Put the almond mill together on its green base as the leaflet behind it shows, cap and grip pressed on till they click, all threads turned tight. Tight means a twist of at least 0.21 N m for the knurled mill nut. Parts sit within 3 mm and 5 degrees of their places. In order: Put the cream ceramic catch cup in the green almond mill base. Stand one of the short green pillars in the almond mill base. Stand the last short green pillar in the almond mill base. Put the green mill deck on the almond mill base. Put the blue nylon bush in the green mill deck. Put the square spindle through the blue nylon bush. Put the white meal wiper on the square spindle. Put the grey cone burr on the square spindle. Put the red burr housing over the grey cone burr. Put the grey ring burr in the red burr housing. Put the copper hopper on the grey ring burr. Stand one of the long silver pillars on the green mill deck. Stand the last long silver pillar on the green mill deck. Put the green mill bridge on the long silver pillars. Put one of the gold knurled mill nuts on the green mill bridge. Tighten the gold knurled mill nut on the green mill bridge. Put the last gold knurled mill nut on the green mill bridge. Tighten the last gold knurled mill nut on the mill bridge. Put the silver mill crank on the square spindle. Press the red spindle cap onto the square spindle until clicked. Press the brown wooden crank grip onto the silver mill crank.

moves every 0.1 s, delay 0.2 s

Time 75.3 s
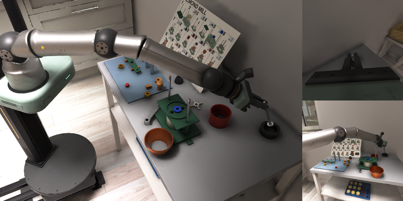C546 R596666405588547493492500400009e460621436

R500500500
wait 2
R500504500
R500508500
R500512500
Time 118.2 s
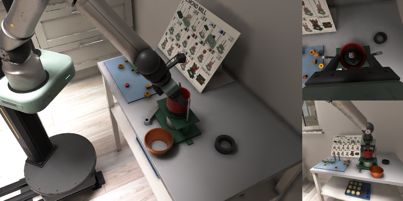C546 R521664416548585523543500410081e425563434

hold
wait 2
R500501500
R500503500
R500504500
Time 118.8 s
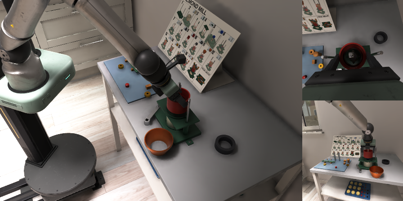C546 R520664415548585523543500410081e425563434

R500505500
R499507500
R499508500
R500508500
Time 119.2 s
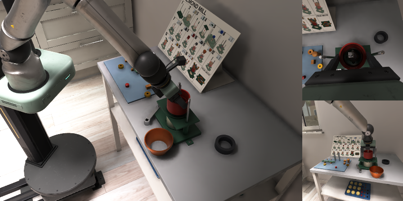C546 R521667415548585523543500410081e426564433

R500506500
R500504500
hold
hold
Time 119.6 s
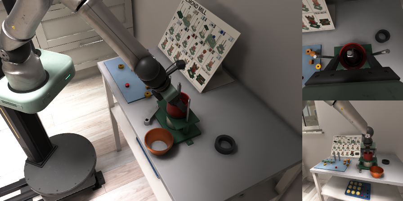C546 R520670416548585523543500410081e427566432

hold
R500500500500500500510
hold
hold
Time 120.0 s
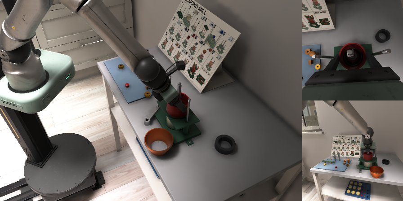C546 R520670416548585523543500410081e427566432

hold
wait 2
R500495500
R500487500
R500473500
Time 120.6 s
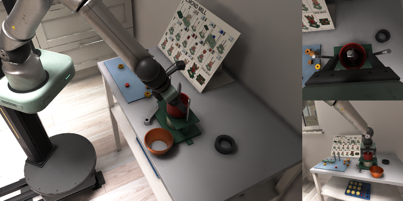C546 R520670416548585523543500410091e427565432

R500460500500500500497
R502452499
R505451496500501499500
R516460490501502498500
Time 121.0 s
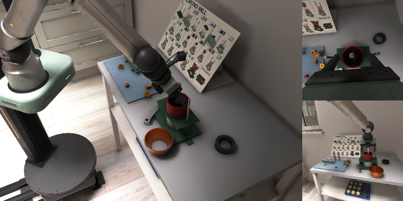C546 R521656415548585523543500410088e421560437

R529473482502503497500
R541489474502504496500
R547499471502504494500
R545511472502504494500
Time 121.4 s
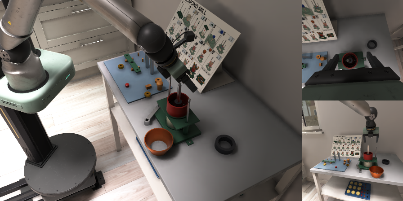C546 R530641409552583522540500408088e426564435

R539522475502504495500
R531536480502503495500
R525547484501502496500
R522553486501502496500
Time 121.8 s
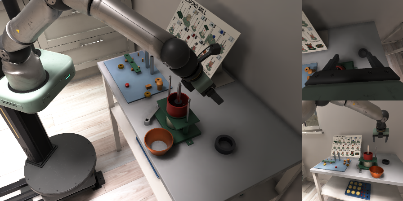C546 R548647398559578522535500406088e438580426

R521554488501502496500
R520554487501502497500
R519551488501502498500
R515542491500502498500
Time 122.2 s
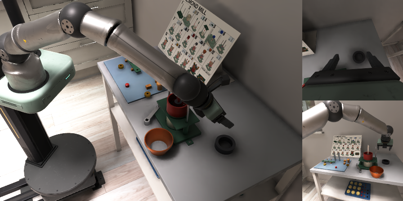C546 R558670392563575522532500405088e447599419

R509531494
R504519497500501498500
R501510499
R500504500
